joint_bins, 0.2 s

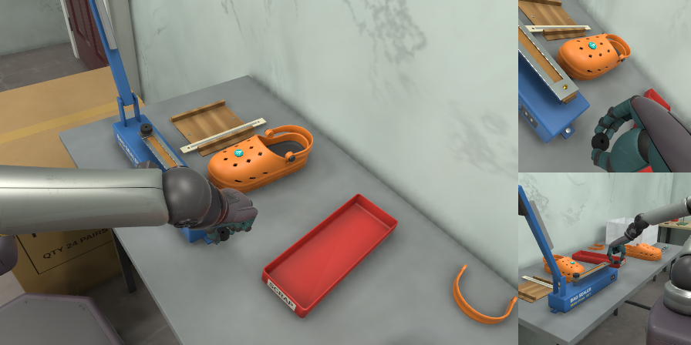R joints 99 50 69 100 -24 37 -43, 436 -314 876, -1 1 -100, 98 19 0, 18, tips 15 29 124, 25 62 126, 6 63 125, -10 43 56, -22 41 51. Torso joints 575. Camera 144 -644 1468, 54 47 -70, 73 -68 9

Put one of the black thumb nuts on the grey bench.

111 115 98 143 126 91 161 9 128 128 128 128 128 128 128 128 128 128 128 128 128 128 128 128
